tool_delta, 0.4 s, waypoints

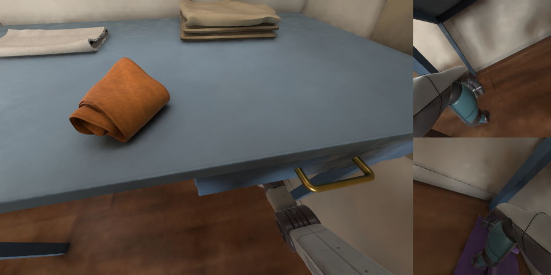R 275 897 581, 0 100 0, 35 0 94, 80, tips 21 9 153, 30 109 155, 6 111 155. L -541 601 -144, 6 98 19, 26 17 -95, 46, tips 21 -25 153, 30 -91 155, 6 -91 155. Base. Head 0 52. Camera 943, 0 79 61, 100 0 0

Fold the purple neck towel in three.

R499505517499500500502t500497500i500500500m500499500 L500500500500500500501t500499500 B500500500 E501500
